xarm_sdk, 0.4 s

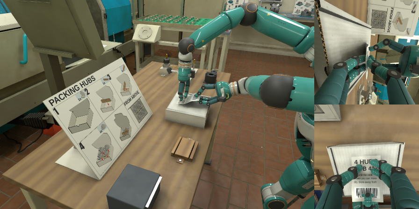R 582 -224 949, 0 1 -100, -27 -96 -1, 17, tips 0 -18 145, 12 16 146, -12 17 146. L 510 -204 960, 88 -23 -42, 40 -11 91, 0, tips 0 7 145, 12 -6 146, -12 -5 147. Base. Camera 632 636 1422, 7 -85 -52, -100 -9 1
right.set_servo_cartesian([581.8, -224.4, 949.0, -179.2, 0.0, -15.5])
right.set_gripper_position(117)
right.move_thumb(0.0, -17.6, 145.3)
right.move_index(11.5, 16.4, 146.4)
right.move_middle(-11.5, 17.4, 146.2)
left.set_servo_cartesian([510.3, -204.4, 960.5, 114.7, -0.4, 74.8])
left.set_gripper_position(0)
left.move_thumb(0.0, 7.3, 144.8)
left.move_index(11.5, -6.5, 145.9)
left.move_middle(-11.5, -4.7, 146.7)
base.move(0.0, 0.0, 0.0)

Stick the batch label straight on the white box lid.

right.set_servo_cartesian([582.5, -224.0, 940.3, -179.5, -0.2, -15.8])
right.set_gripper_position(132)
right.move_thumb(0.0, -18.7, 145.7)
right.move_index(11.5, 17.6, 146.6)
right.move_middle(-11.5, 18.4, 146.4)
left.set_servo_cartesian([510.3, -204.2, 960.6, 114.7, -0.4, 74.9])
left.move_thumb(0.0, -1.4, 140.9)
left.move_index(11.5, -0.5, 143.6)
left.move_middle(-11.5, 4.3, 142.7)
base.move(-0.1, 0.1, 0.0)
